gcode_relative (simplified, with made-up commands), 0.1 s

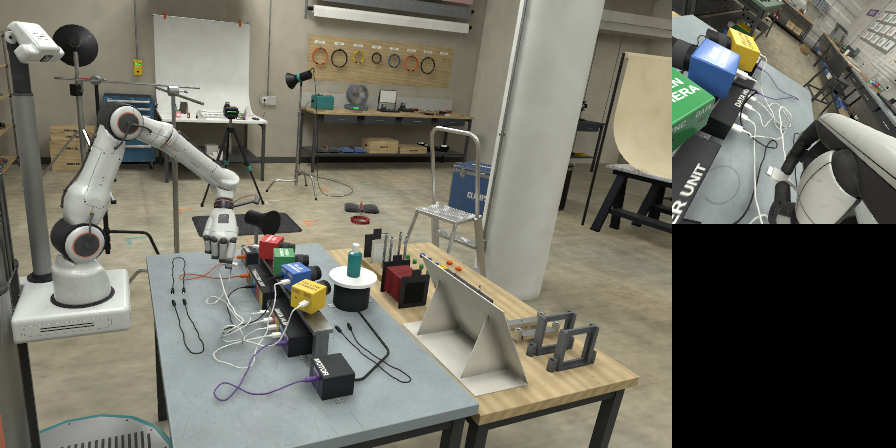R 496 55 146, -1 -1 -100, -23 -97 1, 2, tips 24 50 154, 26 82 156, 9 64 89, -15 61 80, -31 60 72. Base. Camera 189 -1510 836, 38 87 -31, 92 -38 8

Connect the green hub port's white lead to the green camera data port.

G91 G1 X16.9 Y-3.7 Z2.1 A0.0 B0.0 C0.0 S0.0
M100 (thumb) 0.0 3.0 -1.9
M100 (index) 0.2 -3.1 -2.0
